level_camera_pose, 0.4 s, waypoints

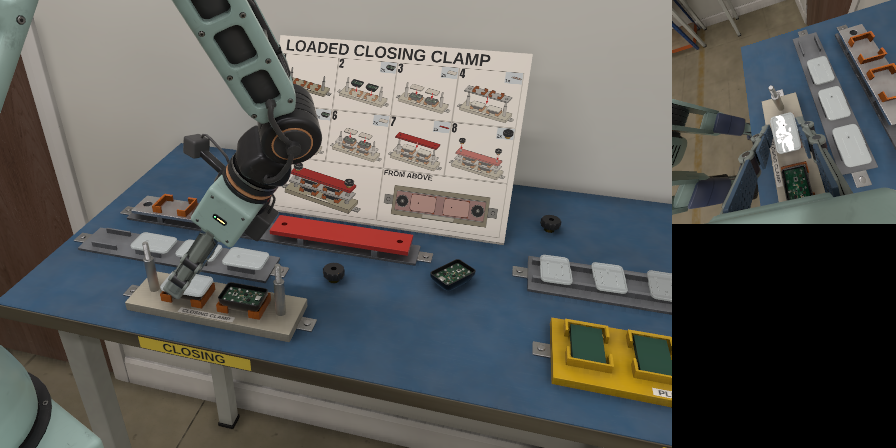R -203 492 647, -54 83 15, 27 0 96, 42. Base. Camera 549, 0 54 84, 100 0 0
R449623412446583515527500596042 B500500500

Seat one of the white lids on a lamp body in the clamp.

R449623412446583515527500596057
